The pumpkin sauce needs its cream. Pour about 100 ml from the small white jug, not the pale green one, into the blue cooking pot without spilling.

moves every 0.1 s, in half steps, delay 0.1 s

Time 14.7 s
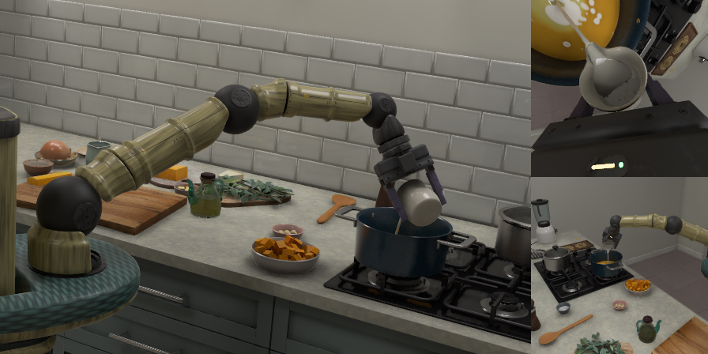C515 R595629683546581464589460521077e493583682

R498496502493500497500
R500502498504500501500
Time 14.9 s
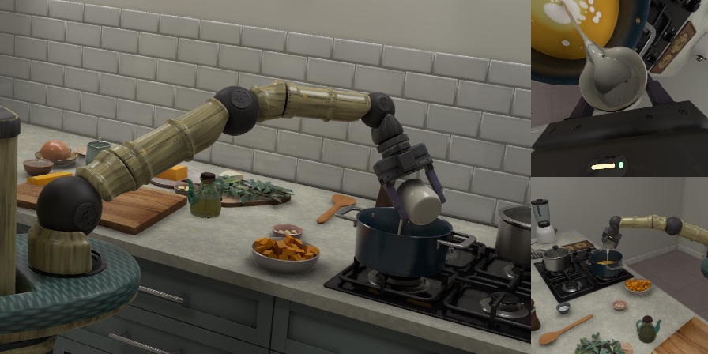C515 R595629683546580461589459523077e492584683

R501506494515500506500
R503506492526500510500
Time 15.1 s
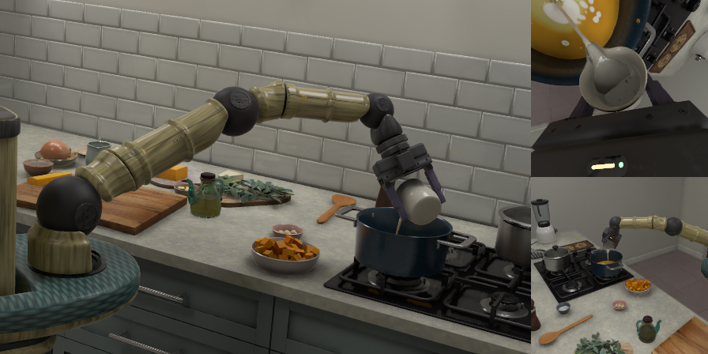C515 R595629684546580462589460523077e492584683

R501508494532500511500
R501506494532500513500
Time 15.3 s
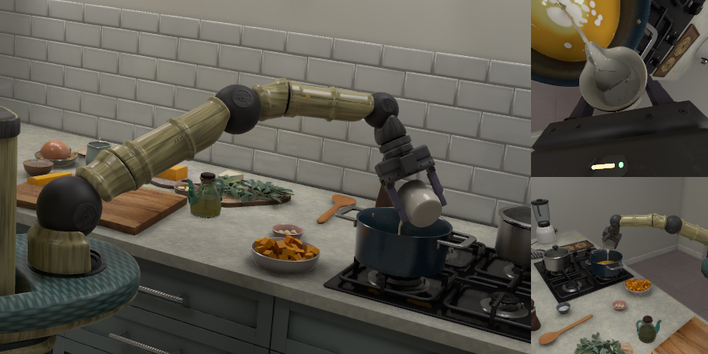C515 R595630683543585469590461519077e494582679

R499502494530500514500
R502500498526500510500
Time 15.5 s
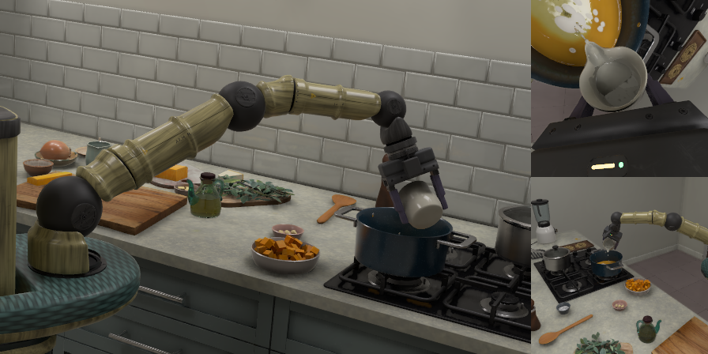C515 R595631682539590480592463514077e496580675

R500498500519500507500
R500498500510500503500
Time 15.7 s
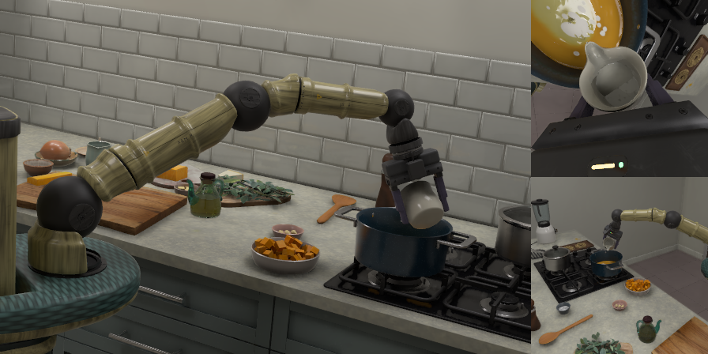C515 R595631682536593490593465510077e498579670

hold
R498498498500500500500
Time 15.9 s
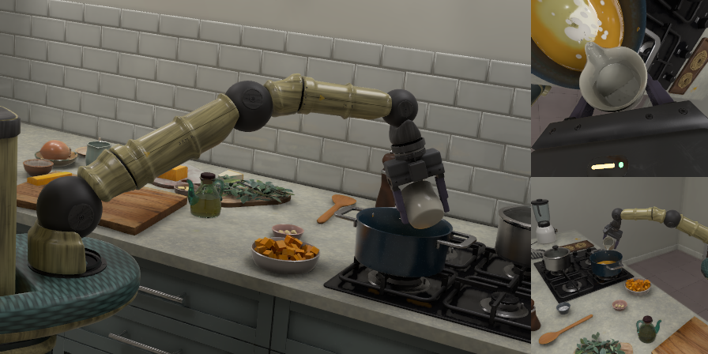C515 R595631682534594494594466509077e499578669

hold
hold
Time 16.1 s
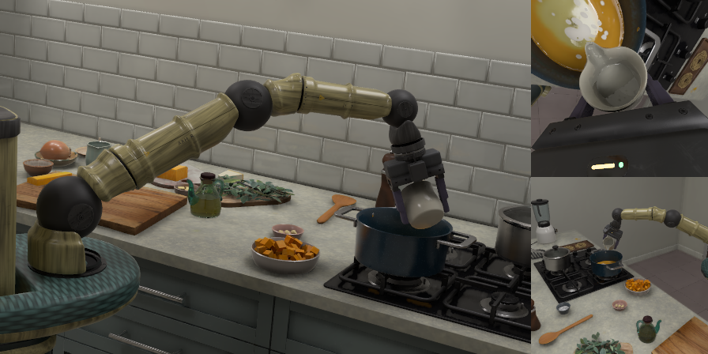C515 R595631682534594494594466509077e498578669

hold
R500498500
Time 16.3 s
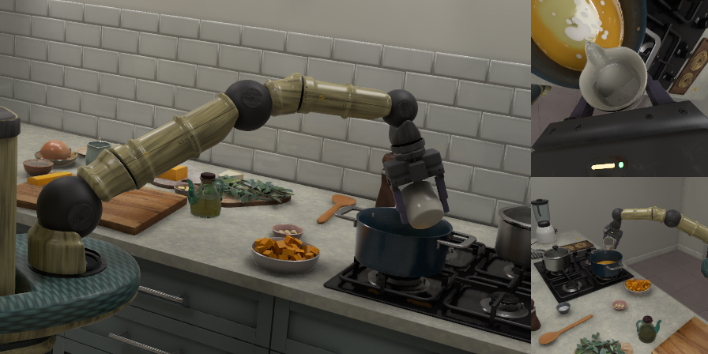C515 R595631682534594494594466509077e498578669

hold
R494496501502500502500
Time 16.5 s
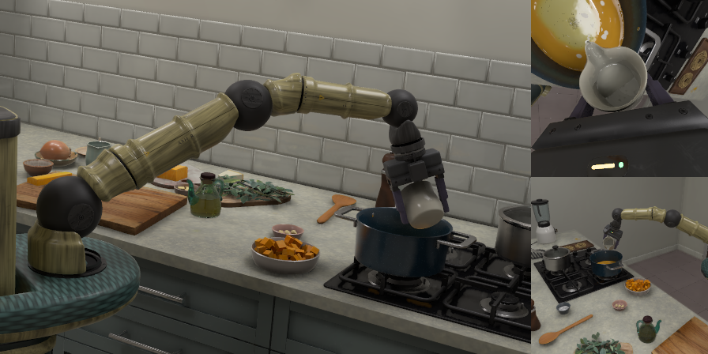C515 R595631682534594494594466509077e498578669

R488496504507500503500
R477494509513500504500
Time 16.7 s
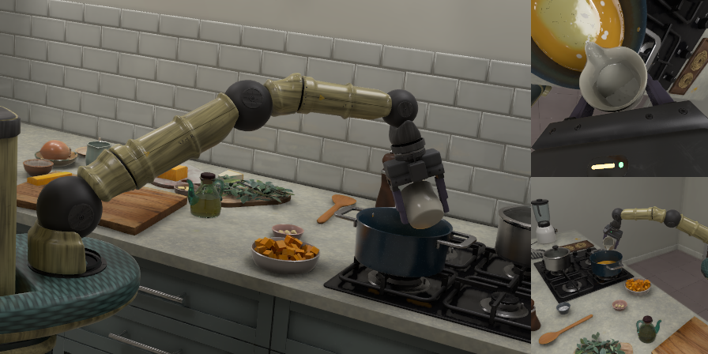C515 R595631682534594494594467509077e498578669

R466492513519500507500
R454490519526498510500
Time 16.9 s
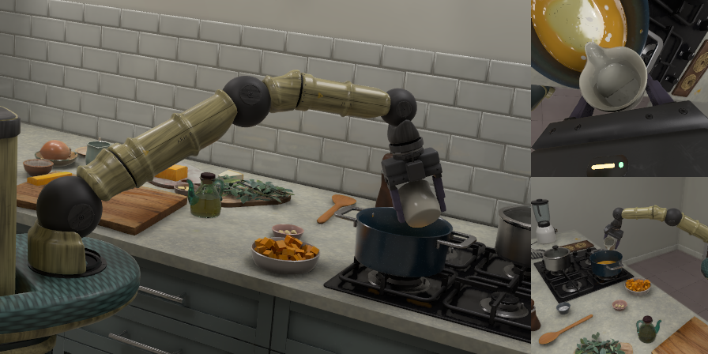C515 R593631683532595499594468507077e497575668

R444490520532496513500e471448480
R439490523535494515500
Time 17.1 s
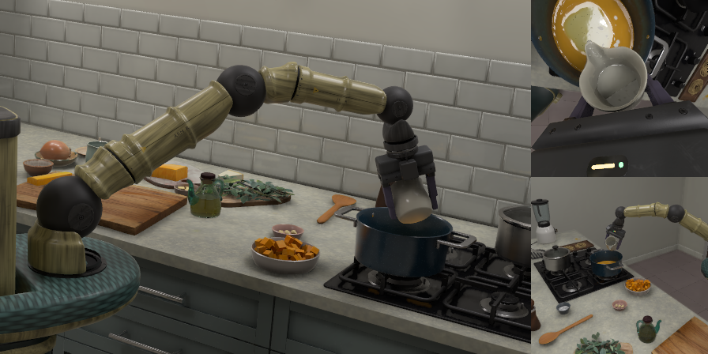C515 R588630685529595508595470505077e494570666

R439490523533494515500
R437490523533494515500
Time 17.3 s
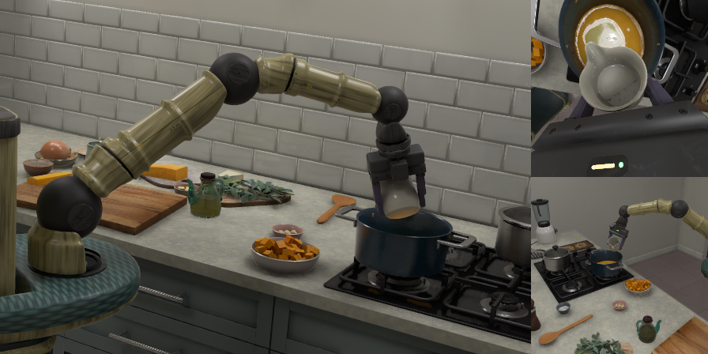C515 R581630688524595521597475503077e490564664

R435492524533492515500
R431494526533490517500
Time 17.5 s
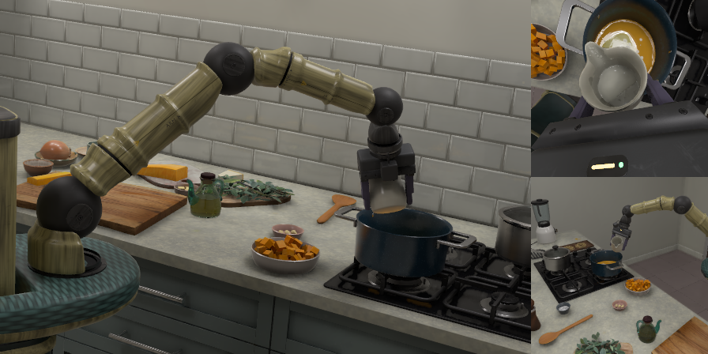C515 R576629690520593530598479502077e488559660

R427496529533490517500
R420498530531490518500
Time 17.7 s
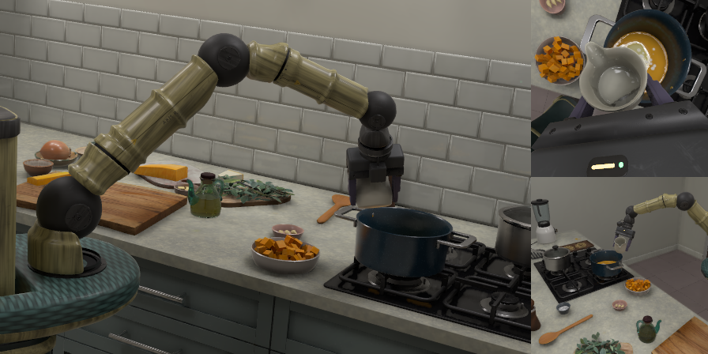C515 R567628694511588545599485504077e486555656

R412498533529488518500
R405500538527488516500
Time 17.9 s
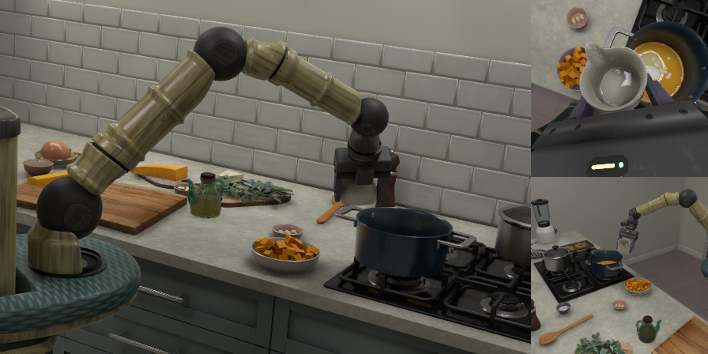C515 R558628697504583556599491506077e484552653

R399504541522486515500
R397508543516486510500
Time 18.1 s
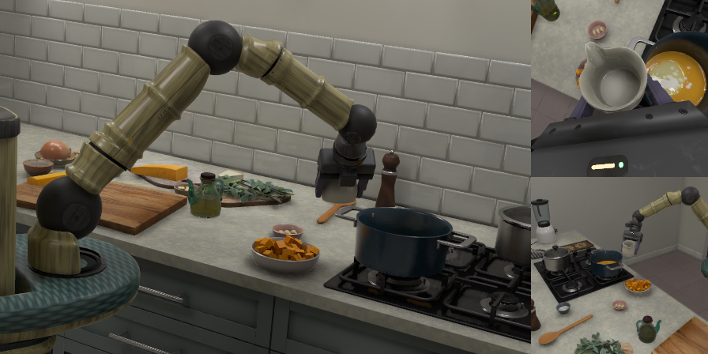C515 R548628702497576565599496510077e481549650

R399510543507488505500
R401514543503488504500
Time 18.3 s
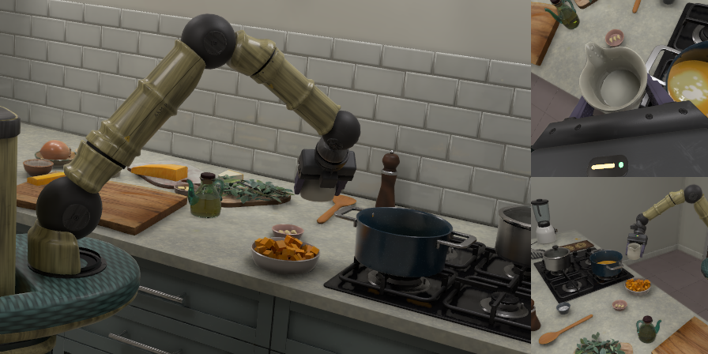C515 R537629707490572569599499515077e478546650

R401516543500486502500
R403522541500486500500
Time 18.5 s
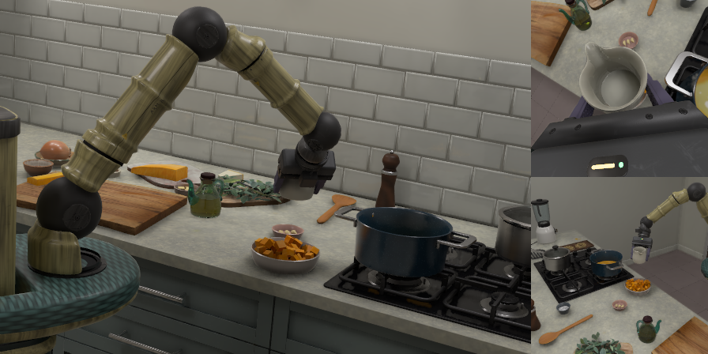C515 R526631712487571569598500519077e474544650

R403524541500488500500
R405528542500488500500
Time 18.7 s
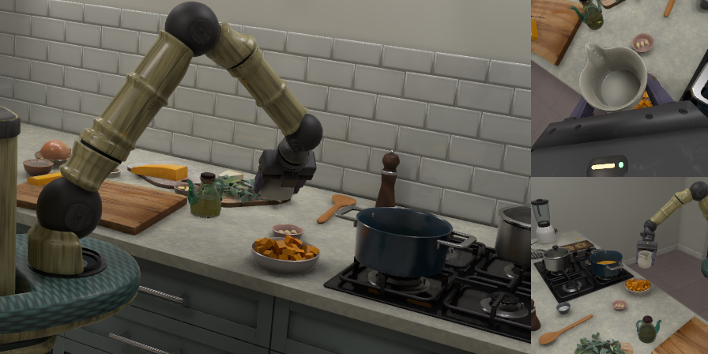C515 R515633717483571568597500524077e470542652

R407532542500488500500
R409540540500488500500
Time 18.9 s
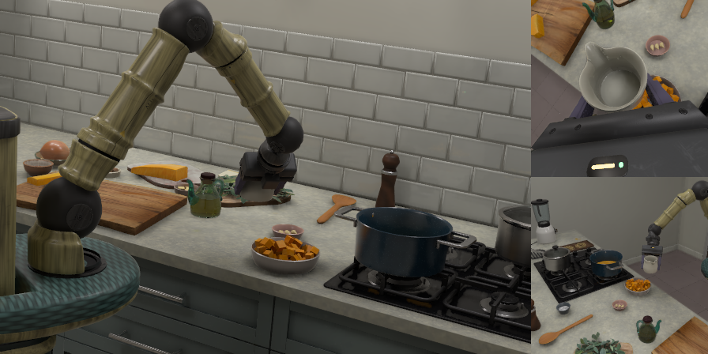C515 R505637722480571568596500529077e467541653

R410546537500488502500
R416554537500488502500e504516538
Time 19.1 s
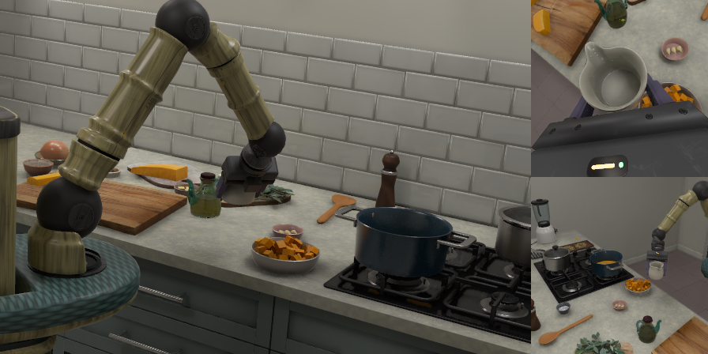C515 R495641726477571567594500533077e466541656

R422562534500488500500
R433568528500490500500
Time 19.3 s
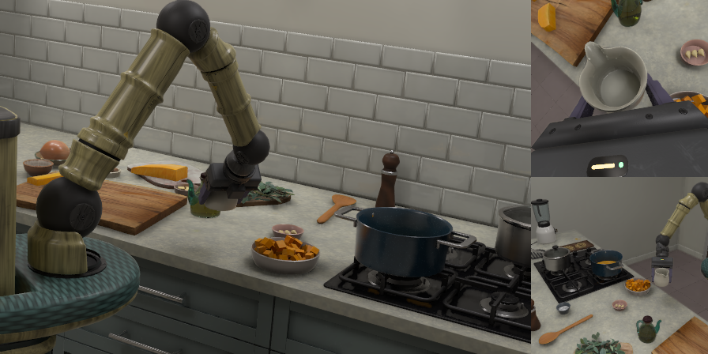C515 R485647731474571565593500537077e466543660

R449568522500492500500
R464566513
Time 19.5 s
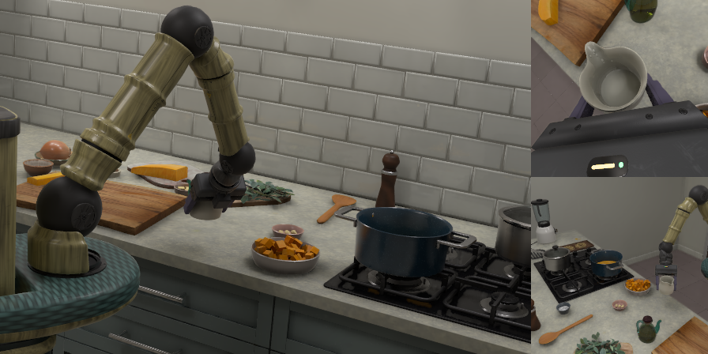C515 R477655734471571564591500541077e469546665

R475560510500498500500
R486550504
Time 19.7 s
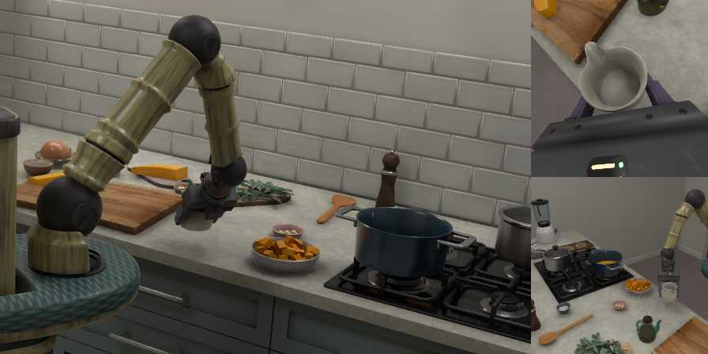C515 R473662736470571564590500543077e472551669

R494540501
R498528500
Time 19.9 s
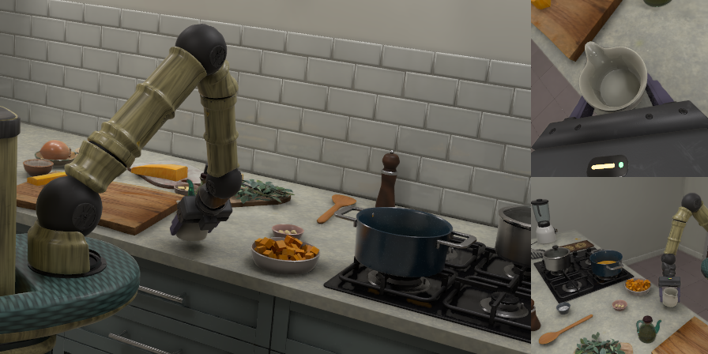C515 R472668737469571563590500543077e475555672

R498516500
R500506500
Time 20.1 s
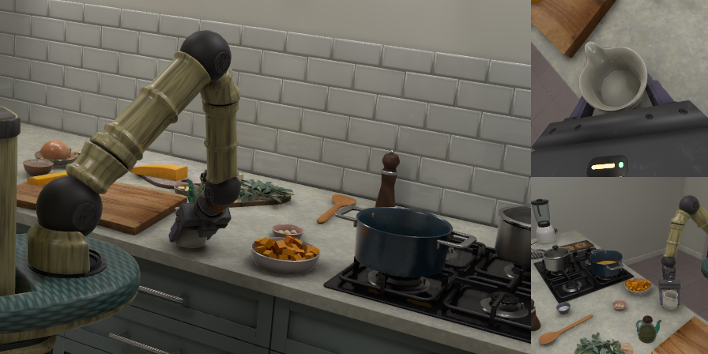C515 R471672737469571563590500543077e477557674

hold
hold
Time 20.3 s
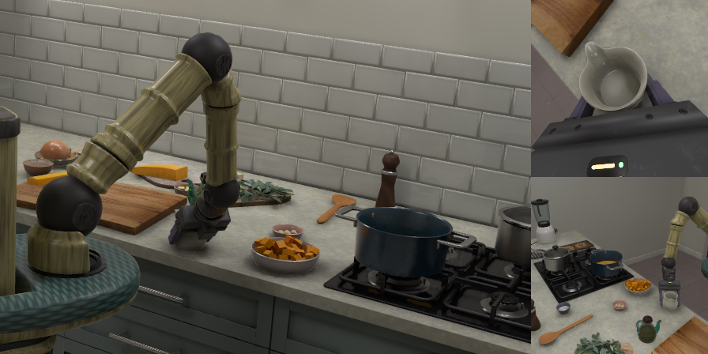C515 R471673737469571563590500543077e477558674

hold
R500500498500500500533
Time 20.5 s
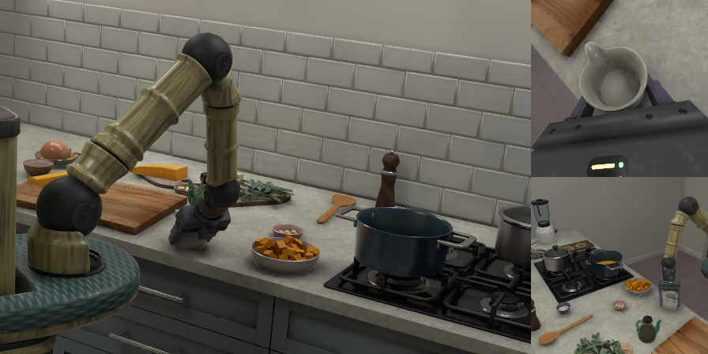C515 R471673737469571564590500543077e477558674

hold
hold
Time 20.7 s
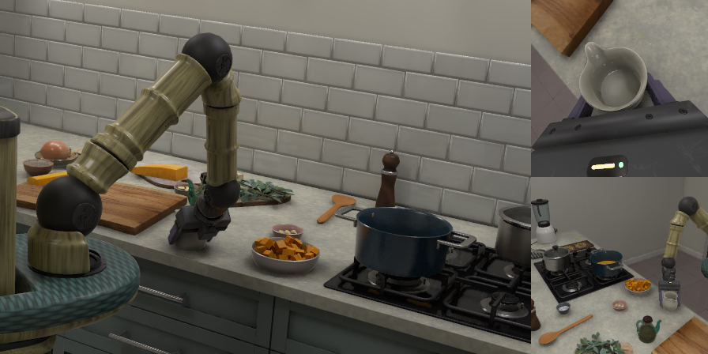C515 R471673737469571564590500543092e477558674

hold
hold
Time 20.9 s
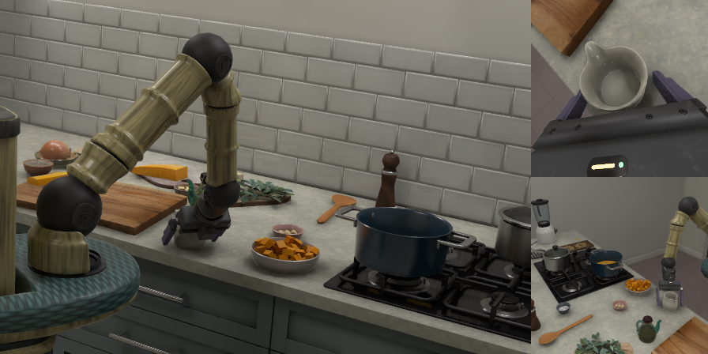C515 R471673737469571564590500543110e477558674

R503492493
R508482487
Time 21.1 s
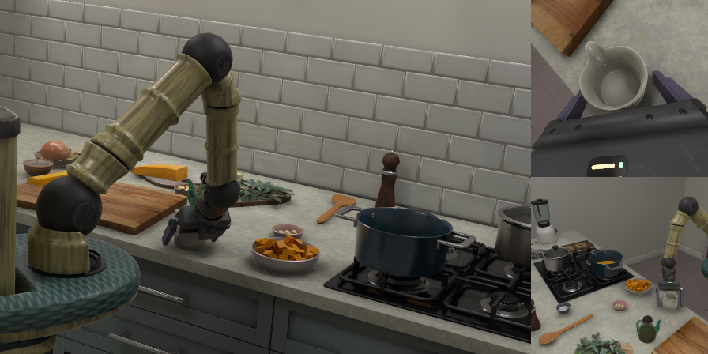C515 R471673737469571564590500543110e477558674

R514466472
R520448457
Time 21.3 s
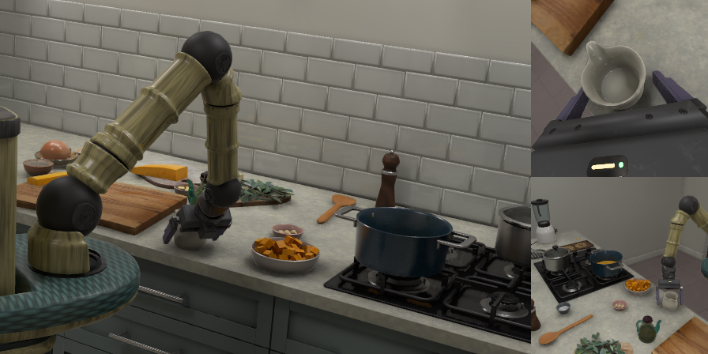C515 R472671735470571563590500543110e477557673

R525432448
R526424446
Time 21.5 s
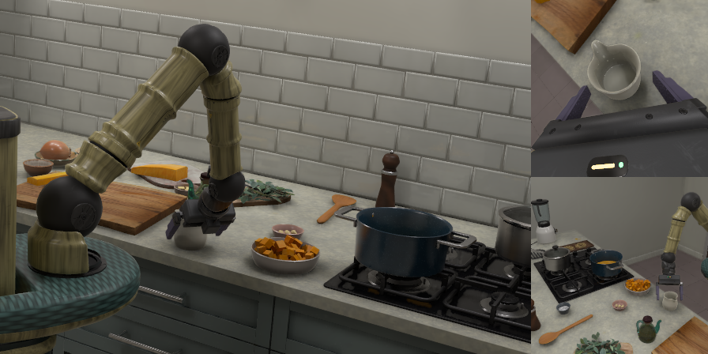C515 R474667732470571564590500543110e475552668

R521420450
R514416456
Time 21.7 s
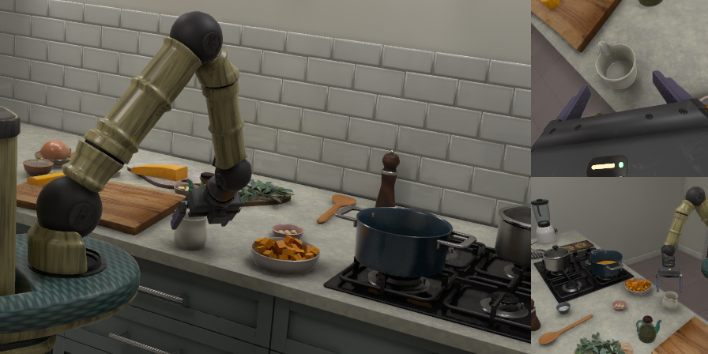C515 R476659726470571564590500543110e471546661

R507418465
R500426474
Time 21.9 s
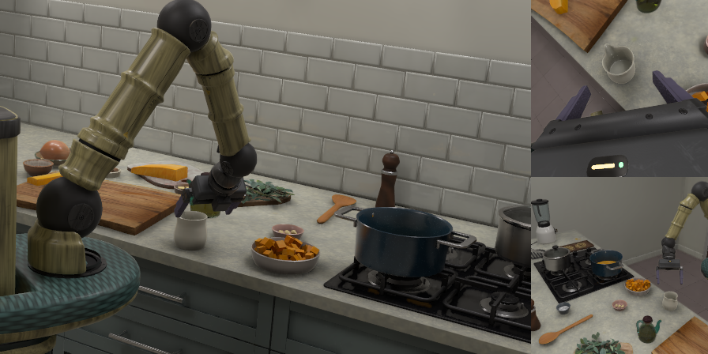C515 R479648720470571564590500543110e465540655

R496446484
R497466492
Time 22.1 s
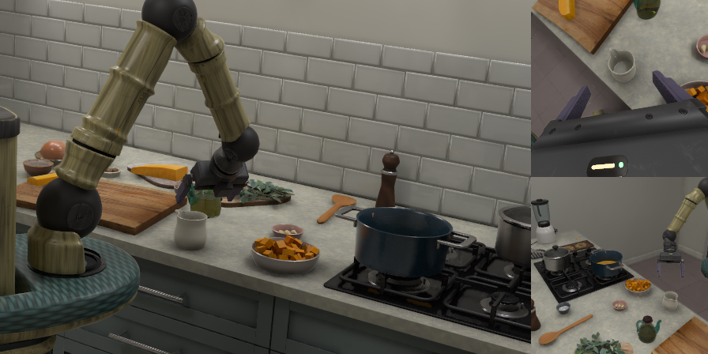C515 R479640717470571564590500543110e459536650

R497484496
hold
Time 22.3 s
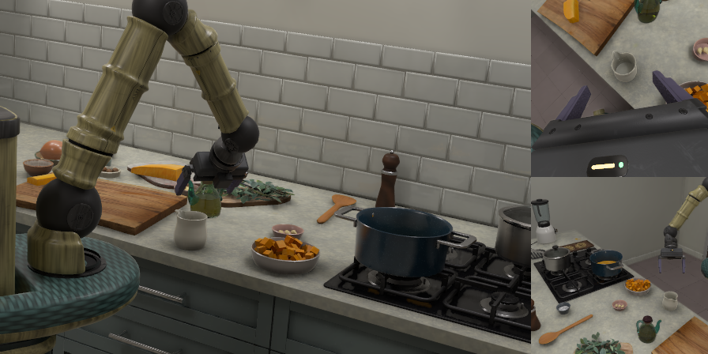C515 R478636716470571564590500543110e456534648

hold
hold
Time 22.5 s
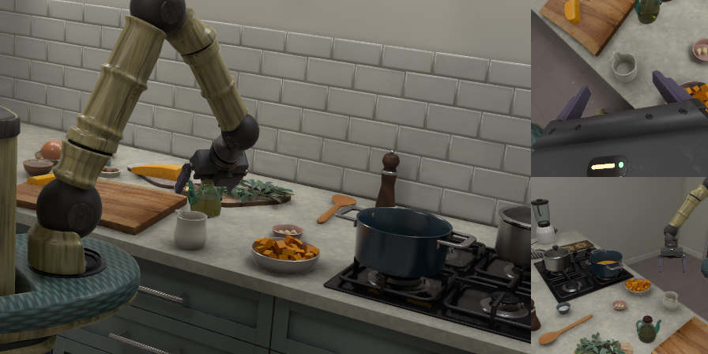C515 R478635715470571564590500543110e455534648

R500498500
hold
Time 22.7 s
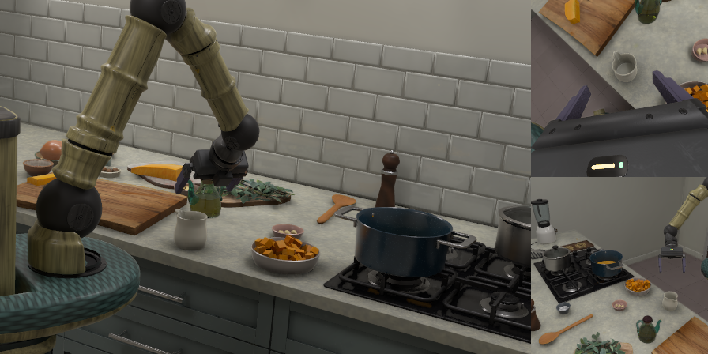C515 R478635715469571564590500543110e455534648

hold
hold
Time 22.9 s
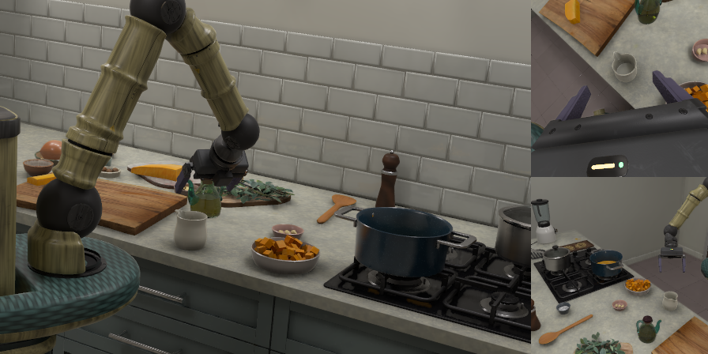C515 R478635715469571564590500543110e455534648

hold
hold
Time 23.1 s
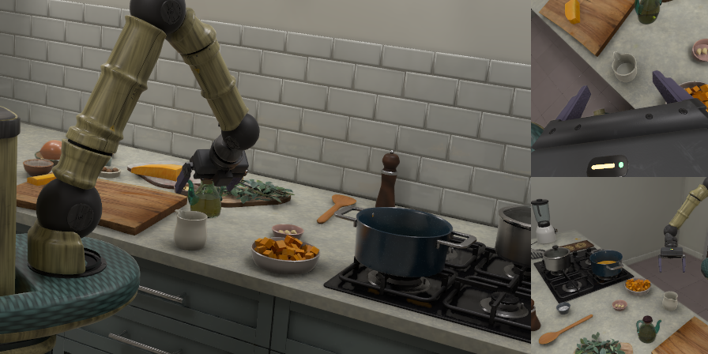C515 R478635715469571564590500543110e455534648

hold
hold
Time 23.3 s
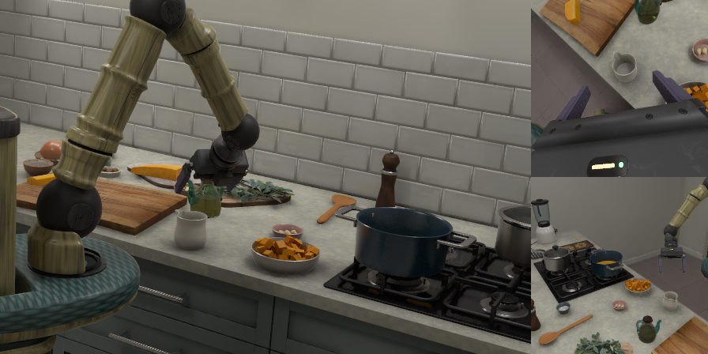C515 R478635715469571564590500543110e455534648

hold
hold
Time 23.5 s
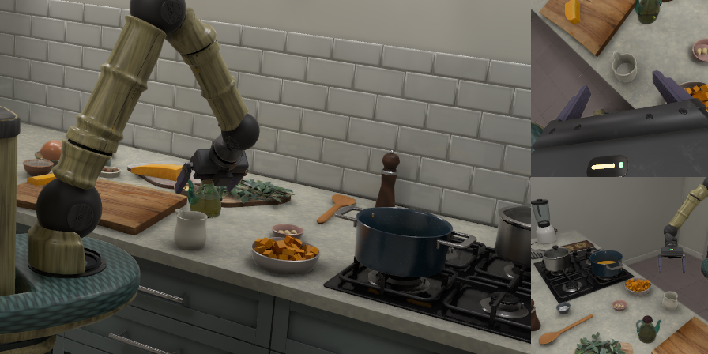C515 R478635715469571564590500543110e455534648

hold
hold
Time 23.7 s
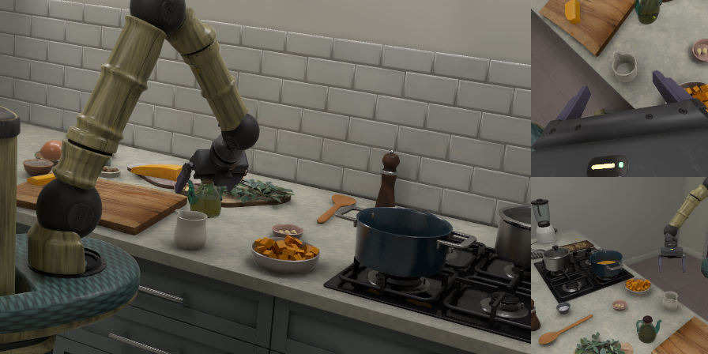C515 R478635715469571564590500543110e455534648

hold
hold
